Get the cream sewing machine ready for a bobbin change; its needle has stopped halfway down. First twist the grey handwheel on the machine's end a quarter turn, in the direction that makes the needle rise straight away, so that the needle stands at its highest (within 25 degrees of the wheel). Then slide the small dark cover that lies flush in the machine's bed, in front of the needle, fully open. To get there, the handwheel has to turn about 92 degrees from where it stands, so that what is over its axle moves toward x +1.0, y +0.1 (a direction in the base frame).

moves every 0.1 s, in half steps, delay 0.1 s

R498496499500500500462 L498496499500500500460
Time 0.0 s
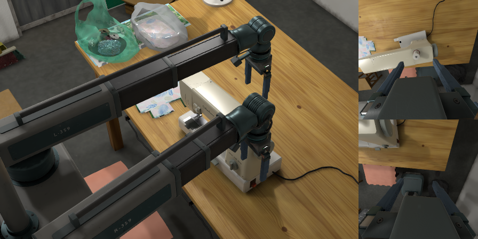C548 R540816482501600500552499415080e520753465 L548816562500600500552500415080e526753547

R501496504502500501500 L495496503499498497460
R504496514508498502500 L489496507499494496460
R508496532515496505500 L476496515497486491460
R512492552524494510500 L464494526495476484460
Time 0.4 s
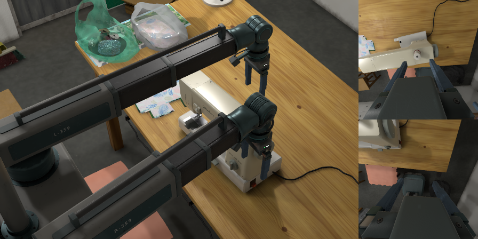C548 R542816485499600505554505416080e522753465 L546816564504600499557497418047e522753549

R515488564530492512500 L455492534494470479460
R516484566530492512500 L453490535492470479467
R518480562530492512500 L453488533492470479500
R518476561532492512500 L453486533494470479500
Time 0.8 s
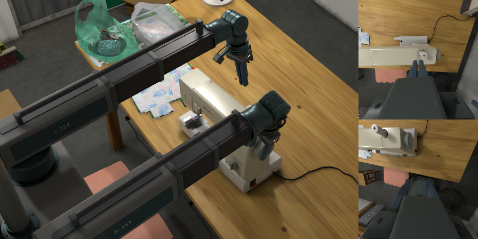C548 R545814500489596526557527423042e532753467 L536815571520598496572483433000e504753557

R518470556532492512500 L454484531494470479500
R516466554532492512500 L452482531494470479500
R517462552530492512500 L452480531494470479500
R518460548530492512500 L452480531492470479500
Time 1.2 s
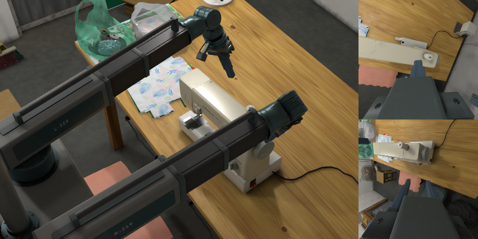C548 R549809510479588543558547433042e539753468 L528813577534594498581470449000e491753560

R517456543530492512500 L450478530492470479500
R516452541532492512500 L449478528494470479500
R517448537532492512500 L449476528494470479500
R519446531530492512500 L447474527494472479500
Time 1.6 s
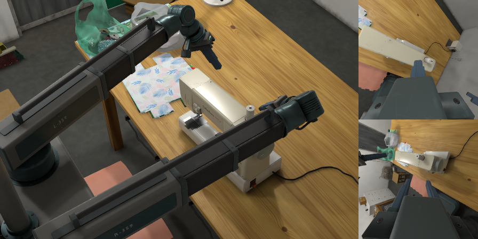C548 R553799521467572562556567452042e552753468 L516808585550587503584453472000e469753562

R520444528530492512500 L445472526494472479500
R521440526532492512500 L446472524492470479500
R521438519532492512500 L444472524492470479500
R522436516530492512500 L442470523494470479500
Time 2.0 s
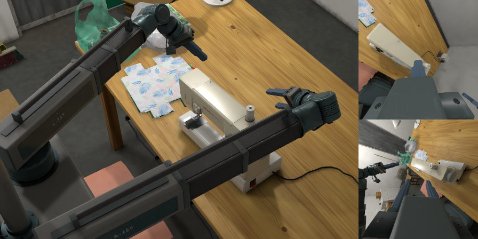C548 R558787527457553573551581472042e562754468 L504803591561578511579439493000e452754562

R523432512530492512500 L440468523494470479500
R525430506530492512500 L439468520494470481500
R525430500530492512500 L439468520494470481500
R527430496532492512500 L437468519494470479500
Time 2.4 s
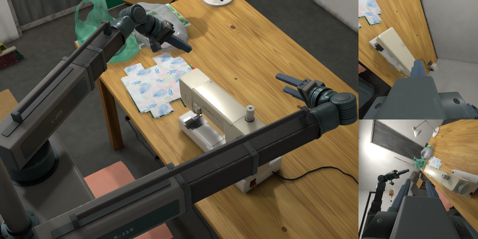C548 R564774529449532580545589493042e573753467 L491797596569569522568428513000e437753559

R523440493526494511500 L445474514495476482500
R517458493517496507500 L462482507495484488500
R508474496510498503500 L482488503497490495500
L493494502
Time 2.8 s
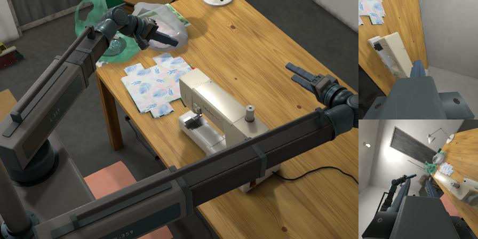C548 R568765528445518581540592507042e579754466 L483793598572563529559422524000e429754556

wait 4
R497496497500500500500
R497494497
R497494497
hold
hold
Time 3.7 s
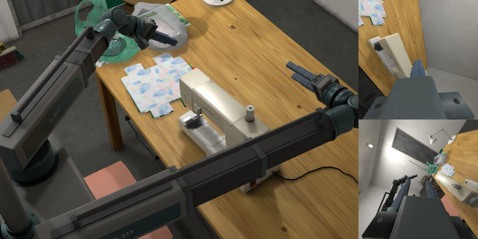C548 R568764528445517582539592508042e579754465 L483793598572563530558422524000e428754556

hold
R499500497 L497498497
R497506497e502508501 L497504497e500508500
R497512497e500518500 L499512497e500518500
R499520497e502526501 L499520497e499526502
R499526497e502532501 L499526497e499532502
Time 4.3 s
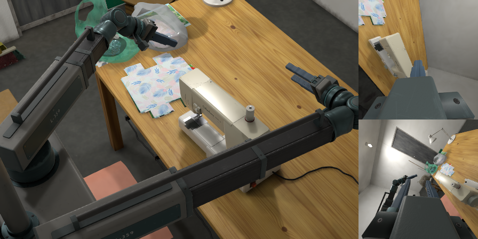C548 R567767528445517582540591508042e579756465 L482796598572563530558422524000e428756556

R499532497e502536501 L498534499e499536502
R499538497e502540501 L498538499e501540503
R499544497e501542503 L499544497e501542503
R499550497e501544503 L499550497e504544501
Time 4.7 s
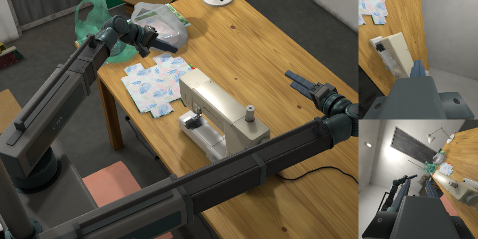C548 R568775528445517581540591508042e579765465 L482804598571563530558423524000e428765556

R499552497e501544503 L499554497501500498500e505544504
R498550499e501544503 L499550497e503544503
R498548499e501544503 L499548497e502544501
R497544497e502544501 L499546497e500544500
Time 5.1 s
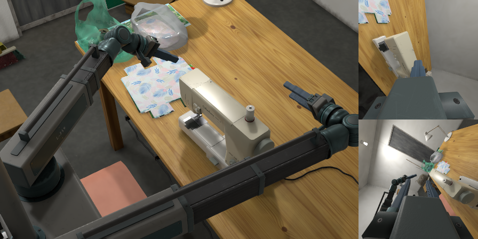C548 R568785528445519581540591506042e579773465 L483813598571565529560424525000e429773556

R497544497e500544500 L498548499e501544503
R499544497e502544501 L498546499e501544503
R499546497e502544501 L498546499e500544500
R499544497e502544501 L499546497e500544500
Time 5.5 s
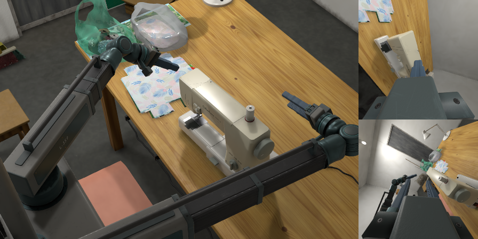C548 R568796528445518581540591507042e579785465 L483824598571564529559423525000e429785556

R499544497e502544501 L499546497e502544501
R499546497e502544501 L499548497e502544501
R499546497e502544501 L499548497e502544501
R499546497e501544503 L499548497e502544501
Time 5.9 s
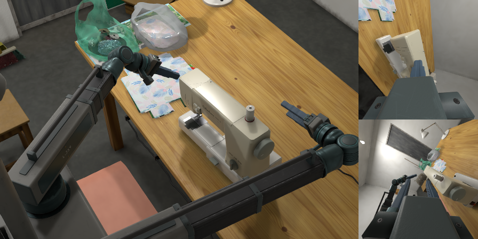C548 R568804528445518581540591507042e579793465 L483833598571564529559423525000e429793556

R498548499e501544503 L499548497e501544503
R498548499e501544503 L498550499e501544503
R499544497e502544501 L498546499e499544502
R499544497e502544501 L499546497e500544500
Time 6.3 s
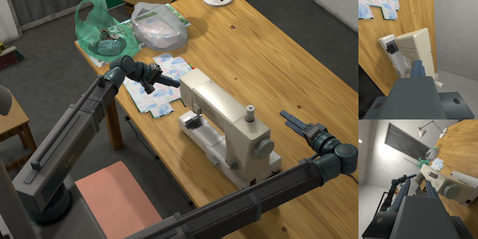C548 R568816528445519581540591506042e579805465 L483844598571565529560424525000e429805556

R499546497e502544501 L497548497e502544501
R499546497e501544503 L499548497e502544501
R499546497e502544501 L498548499e501544503
R499546497e502544501 L498548499e501544503
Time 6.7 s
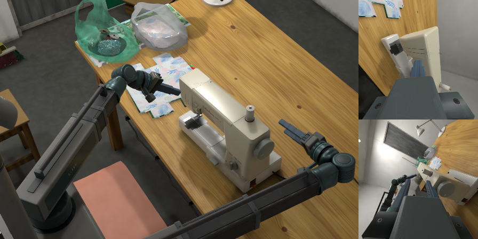C548 R568825528445519581540591507042e579813465 L482853598571564529559423525000e429813556

R498546499e502544501 L499548497e502544501
R498544499e501544503 L499546497e502544501
R499546497e502544501 L499548497e502544501
R499544497e502544501 L498546499e501544503
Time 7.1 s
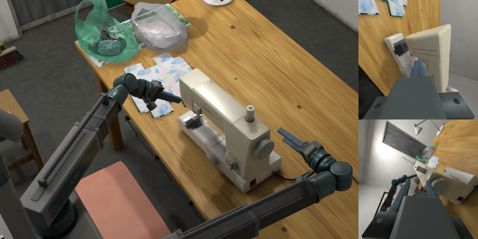C548 R568836528445518581540591507042e579825465 L482864598571564529559423525000e429825556

R499544497e502544501 L498546499e501544503
R498548499e499544502 L498548499e501544503
R499546497e500544500 L499548497e502544501
R499544497e502544501 L499548497e502544501
